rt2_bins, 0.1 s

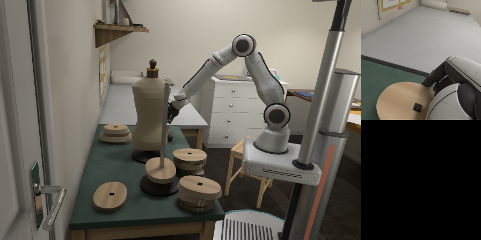R 705 -171 42, 40 13 -91, 33 -94 1, 77, tips 22 -1 178, 22 134 180, 9 62 97, -14 57 87, -30 57 78. Base. Camera 289 1287 608, 17 -93 -32, -98 -21 8

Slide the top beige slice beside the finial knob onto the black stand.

0 127 129 136 128 128 128 139 128 128 128 128 128 128 128 128 127 128 128 127 128 129 127 128 128 128
